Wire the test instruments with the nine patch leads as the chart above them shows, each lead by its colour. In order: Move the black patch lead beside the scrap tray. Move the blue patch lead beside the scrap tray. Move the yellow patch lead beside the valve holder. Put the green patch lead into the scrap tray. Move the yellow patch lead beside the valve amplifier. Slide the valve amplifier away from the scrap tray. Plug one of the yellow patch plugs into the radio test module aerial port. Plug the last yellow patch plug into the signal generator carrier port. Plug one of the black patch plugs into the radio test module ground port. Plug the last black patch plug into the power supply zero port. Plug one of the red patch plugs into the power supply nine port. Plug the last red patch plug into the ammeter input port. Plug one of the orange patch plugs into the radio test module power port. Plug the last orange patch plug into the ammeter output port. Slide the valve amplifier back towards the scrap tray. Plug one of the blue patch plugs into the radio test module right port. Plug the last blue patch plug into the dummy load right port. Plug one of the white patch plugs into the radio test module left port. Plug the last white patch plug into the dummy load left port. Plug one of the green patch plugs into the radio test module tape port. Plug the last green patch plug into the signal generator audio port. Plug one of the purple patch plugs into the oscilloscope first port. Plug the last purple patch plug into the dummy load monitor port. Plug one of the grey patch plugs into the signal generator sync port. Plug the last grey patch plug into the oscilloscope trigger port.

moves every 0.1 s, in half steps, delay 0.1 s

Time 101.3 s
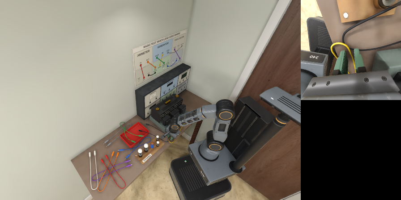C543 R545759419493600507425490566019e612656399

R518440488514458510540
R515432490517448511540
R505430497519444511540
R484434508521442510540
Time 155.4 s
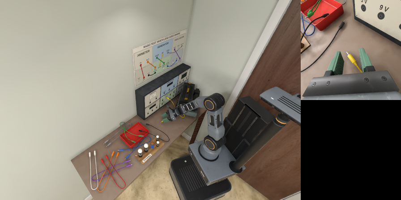C543 R531753462417555492490499599042e604661421

R499502498500474500500
R501502497500468500500
R501504497500466500500
R499504498499464498500
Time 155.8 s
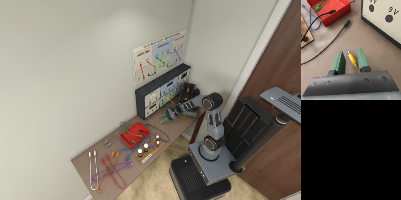C543 R531754461420554475469499595024e601664427

R501502497499464498500
R502502499500466500500
R499502510500472500500
R498502516498480501500
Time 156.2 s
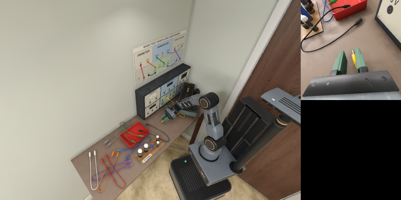C543 R531754459429555457448500586024e598666431

R501502504500500500500 B500500500
hold
hold
R501502504
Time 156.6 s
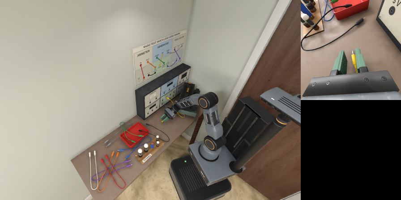C543 R531754459429555457448500585024e598666431

hold
R498502497
R496502491
R496500486
R497500488
hold
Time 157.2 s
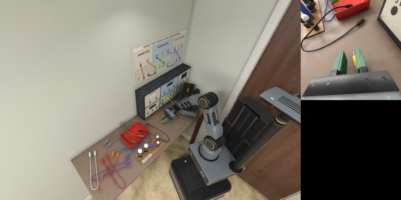C543 R530754457428555457448500586024e598666429

R499500498
hold
hold
R501502502 B500500500
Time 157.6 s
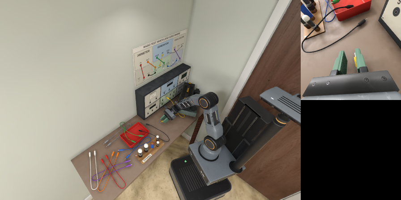C543 R530755457428555457448500586024e598665429

R502504506500496500500
R503506508500494500500
R502506511500494500500
R504506509500496500500
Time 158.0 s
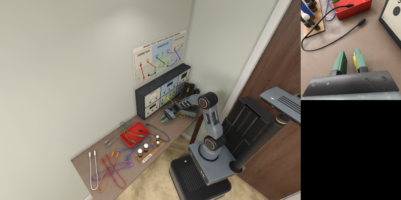C543 R530755458430555455446500584024e598667431

R503506512497496499500
R503508515497494499500
R502510521
R502510525500496500500
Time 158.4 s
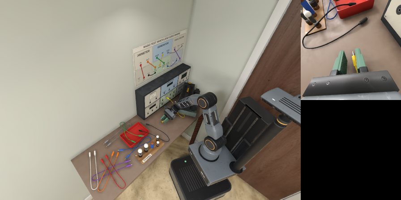C543 R531756457432555452442500582024e597668433

R500502507498500501500 B500500500
hold
hold
R500504507499500498500
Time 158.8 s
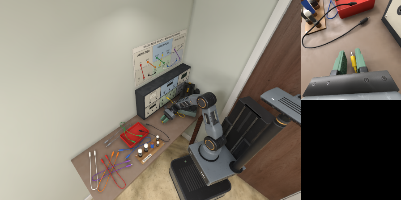C543 R531756458432554452442500582024e597668433

hold
R498500501498500501500
R495500496
R495502489
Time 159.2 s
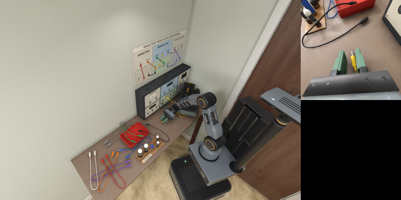C543 R531756457432555451442500582024e597668433

R497502488
R497500492
hold
R499500498
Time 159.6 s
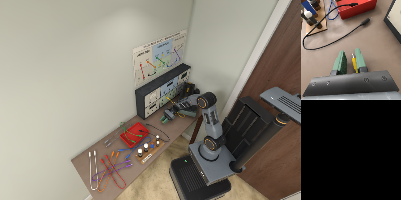C543 R530756456431554451442501582024e596667432

hold
R500500500 B500500500
hold
hold
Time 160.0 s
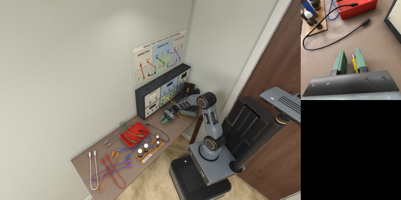C543 R530756455431554451442501582024e596667432

R500500500500502500500
R500496500
R500486500498502501500
R500474500
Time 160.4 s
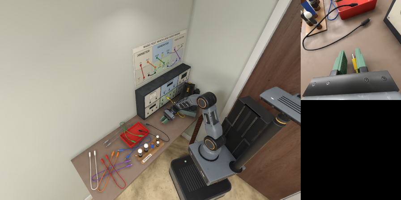C543 R530756455431554452443501582024e597667431

R500464500
R500464500
R500478500
hold
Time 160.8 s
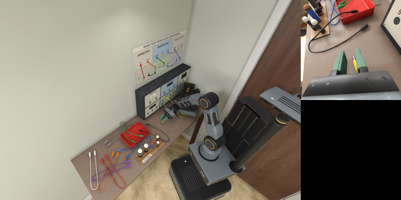C543 R530749456431553452443501582024e599664428

hold
R500488500503504501518
R500472500504510499500
R506460501504516499500
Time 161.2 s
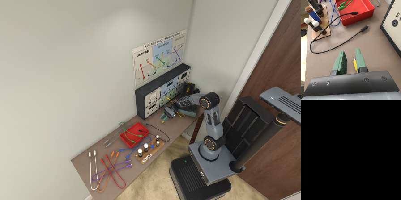C543 R530747456430554454445500584024e601663425

R516454506503522501500
R534450516500530500500
R550450522498538501500
R556452523498544501500
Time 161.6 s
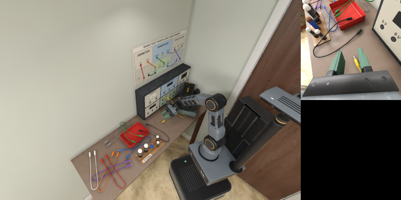C543 R535737458422555468461499592042e610658414

R554454520498544501500
R543464517499534498500
R531478518500522500500
R516490513500510500500
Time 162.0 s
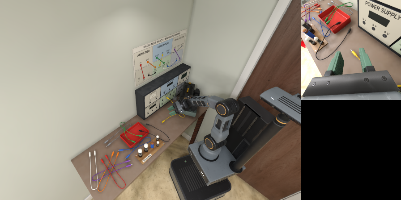C543 R544729461417554489487500599042e617655403

R504498507500504500500
R498500501
hold
R499502498500498500500
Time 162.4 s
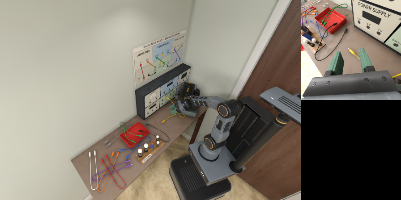C543 R546728463416554493492500600042e618655401

R491508494503490493500
R480516487506480487500
R467530486508468480500
R461542488512458475500
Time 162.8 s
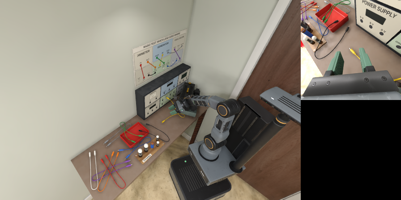C543 R543730461421559486482498598042e615656406

R456546491516452470500
R456548491518450466500
R461564492517454467500
R471578495515460471500
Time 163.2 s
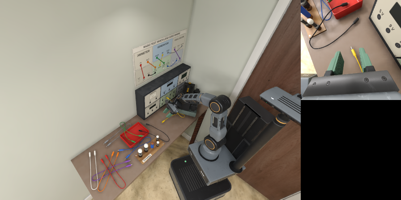C543 R535739460441575472452495588042e607658414

R485572495510472479500
R496556498505484485500
R502530499503494493500
hold
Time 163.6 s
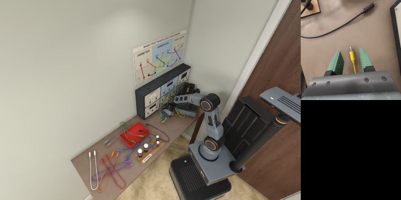C543 R532755459462586466433500574042e597663423

hold
hold
R498500501500500500482
R500504500499498498500
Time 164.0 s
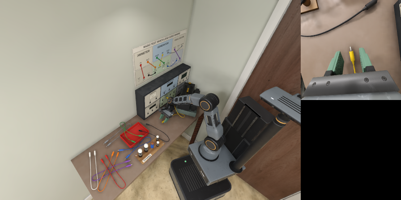C543 R532755459462586467433499574042e597663423

R500510500
R500512500499496498500
R500512500
R500512500
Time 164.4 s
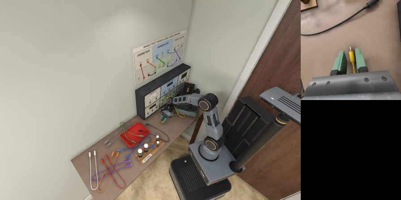C543 R532757459464586465431500573024e595664424

R500512500
R500512500
R500512500
R500512500
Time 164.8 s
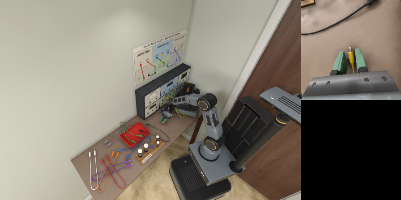C543 R532760459464586465431500573024e595665425

R500500500
hold
hold
hold
hold
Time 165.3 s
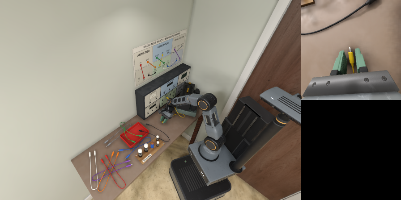C543 R532760459464586465431500573024e595665425

hold
R500500500500500500476
hold
hold
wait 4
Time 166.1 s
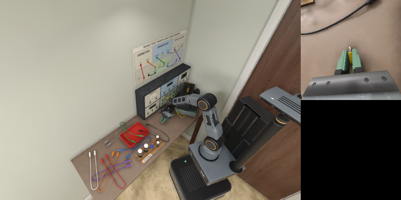C543 R532760459464586465431500573010e595665425

hold
R500480500503500501500
R500458500504502502500
R499430496505508504500
R499418491502516506500
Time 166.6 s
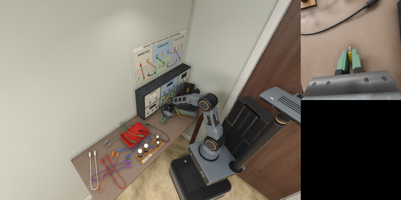C543 R532755459463587467432499573010e596663423

R501434476500532507500
R501470461497544507500
R501524466496538501500
R501564480495528496500
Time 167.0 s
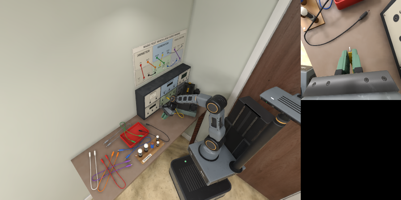C543 R531743454453585476449496586010e605658412

R500570493497516495500
R502548496498508497500
R502524499
hold
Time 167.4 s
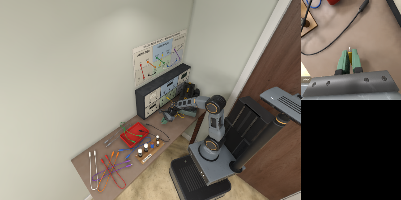C543 R532756451452586481462500592010e602659414

R500500500502500499500
hold
hold
R500500500
